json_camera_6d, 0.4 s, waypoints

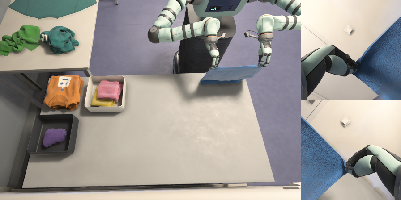R 322 -174 953, 4 79 61, 2 61 -79, 0, tips 12 37 103, 17 47 105, 4 47 104. L 570 -185 951, 4 79 61, -1 -61 79, 0, tips 11 -36 104, 19 -38 104, 2 -47 106. Base. Camera 1797, -3 -42 -91
{"right": {"position": [0.322, -0.174, 0.953], "rotation": [0.999, -0.043, -0.010, 0.019, 0.613, -0.790], "gripper": 0.000, "thumb": [0.012, 0.037, 0.103], "index": [0.017, 0.047, 0.105], "middle": [0.004, 0.047, 0.104]}, "left": {"position": [0.570, -0.185, 0.951], "rotation": [-0.999, 0.043, 0.017, -0.013, -0.615, 0.789], "gripper": 0.000, "thumb": [0.011, -0.036, 0.104], "index": [0.019, -0.038, 0.104], "middle": [0.002, -0.047, 0.106]}, "base": [0.000, 0.000, 0.000]}

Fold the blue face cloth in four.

{"right": {"position": [0.322, -0.148, 0.951], "rotation": [0.999, -0.043, -0.011, 0.017, 0.600, -0.800], "gripper": 0.000, "thumb": [0.015, 0.047, 0.099], "index": [0.017, 0.037, 0.101], "middle": [0.004, 0.044, 0.102]}, "left": {"position": [0.570, -0.159, 0.949], "rotation": [-0.999, 0.033, 0.017, -0.007, -0.601, 0.799], "gripper": 0.000, "thumb": [0.014, -0.052, 0.097], "index": [0.017, -0.032, 0.101], "middle": [0.003, -0.039, 0.102]}, "base": [-0.001, 0.000, 0.000]}
